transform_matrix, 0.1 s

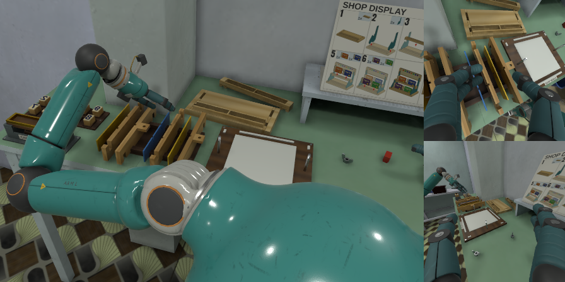R 456 -165 247, 35 93 -7, 94 -35 -1, 126, tips 0 -75 146, 12 74 147, -12 74 147. L 390 488 168, 60 -33 -73, -29 -94 19, 52, tips 0 40 146, 12 -28 147, -12 -28 147. Base. Camera -293 57 691, 72 29 -63, 40 -91 5
right matrix: 0.031 0.936 0.350 0.456 0.063 -0.352 0.934 -0.165 0.998 -0.007 -0.070 0.247; gripper: 0.126; thumb: 0.000 -0.075 0.146; index: 0.012 0.074 0.147; middle: -0.012 0.074 0.147
left matrix: 0.748 -0.291 0.597 0.390 -0.098 -0.937 -0.334 0.488 0.657 0.192 -0.729 0.168; gripper: 0.052; thumb: 0.000 0.040 0.146; index: 0.012 -0.028 0.147; middle: -0.012 -0.028 0.147
base: 0.000 0.000 0.000

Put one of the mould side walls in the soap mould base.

left matrix: 0.833 -0.200 0.515 0.395 -0.075 -0.964 -0.254 0.488 0.548 0.173 -0.819 0.154; gripper: 0.035; thumb: 0.000 0.029 0.146; index: 0.012 -0.022 0.147; middle: -0.012 -0.022 0.147
